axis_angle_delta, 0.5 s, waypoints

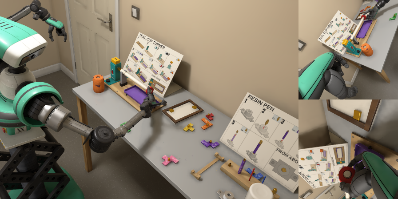R 689 -229 113, 51 81 28, 51 -2 -86, 26, tips 17 20 124, 14 79 125, 6 45 63, -10 43 56, -22 42 51. L 403 301 313, -1 0 -100, -82 58 1, 37, tips 15 -11 124, 15 -82 125, 6 -43 74, -10 -40 66, -21 -39 59. Base. Camera -237 -1183 1068, 55 57 -61, 75 -66 6

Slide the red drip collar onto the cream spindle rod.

right position: -0.1 16.4 -0.2; gripper: 1.2; thumb: 0.4 4.4 -1.9; index: 0.8 -4.8 -2.0; middle: 0.0 0.0 -0.1; ring: 0.0 0.0 0.0; little: 0.0 0.0 0.0
left position: 0.0 0.0 0.0; gripper: 3.7; thumb: 0.0 0.1 0.0; index: 0.0 0.0 0.0; middle: 0.0 0.0 -0.1; ring: 0.0 0.0 -0.1; little: 0.0 0.0 0.0
base: 0.0 0.0 0.0
